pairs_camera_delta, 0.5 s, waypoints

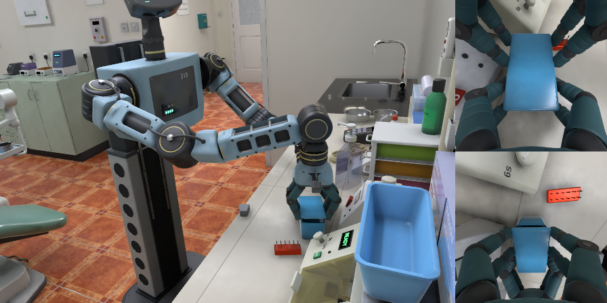R 202 140 811, 9 90 42, -99 2 16, 51, tips 19 -34 130, 19 34 131, -19 34 131, -19 -33 131. L 212 158 874, -4 93 -38, -99 2 16, 48, tips 19 31 130, 19 -32 131, -19 -32 131, -19 32 131. Camera 527, -8 -92 -39

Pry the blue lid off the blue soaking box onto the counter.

R: position x=-3 y=-4 z=-16 rotation rx=-0.2 ry=+0.0 rz=+0.0 grip=-15 thumb thumb_x=+0 thumb_y=+22 thumb_z=-6 index index_x=+0 index_y=-35 index_z=-12 middle middle_x=+0 middle_y=-36 middle_z=-12 ring ring_x=+0 ring_y=+35 ring_z=-12 | L: position x=+0 y=+0 z=+0 rotation rx=+0.3 ry=-0.1 rz=+0.1 grip=-14 thumb thumb_x=+0 thumb_y=-5 thumb_z=+0 index index_x=+0 index_y=+9 index_z=-1 middle middle_x=+0 middle_y=+9 middle_z=-1 ring ring_x=+0 ring_y=-9 ring_z=-1
